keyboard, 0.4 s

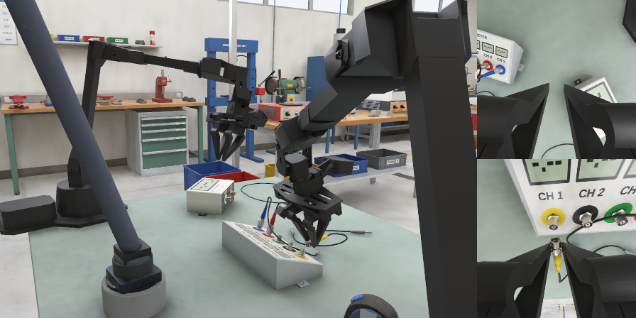R 145 312 674, 25 96 15, -50 0 87, 13. L -37 204 914, -22 94 -24, -71 2 71, 18. Camera 373, 0 23 97, 100 -1 0

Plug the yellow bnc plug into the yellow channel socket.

R> a2 f1 s1 x10
